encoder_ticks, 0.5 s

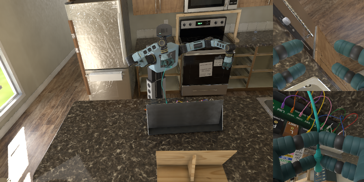R joints 134 60 -91 108 -73 103 137, 439 -248 402, 37 2 -93, -4 100 1, 0, tips 19 -4 108, 19 6 108, -19 9 107, -19 -10 107. L joints 114 59 -107 76 101 -96 -53, 524 396 219, 0 -1 -100, -34 94 0, 35, tips 19 26 110, 19 -26 110, -19 -25 110, -19 26 111. Torso joints 768. Base. Camera 1583 -1185 1146, -74 40 -54, 52 85 -8
3571,2733,1016,3272,1218,3217,3611,0,19,-4,108,19,6,108,-19,9,107,-19,-10,107,3346,2714,830,2918,3202,950,1443,35,19,26,110,19,-26,110,-19,-25,110,-19,26,111,768,0,0,2048

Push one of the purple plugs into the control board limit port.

3443,2836,879,3291,1150,3170,3675,0,19,8,97,19,-13,89,-19,-8,91,-19,7,91,3346,2715,829,2918,3202,951,1443,35,19,26,111,19,-25,110,-19,-26,109,-19,27,111,768,0,0,2048
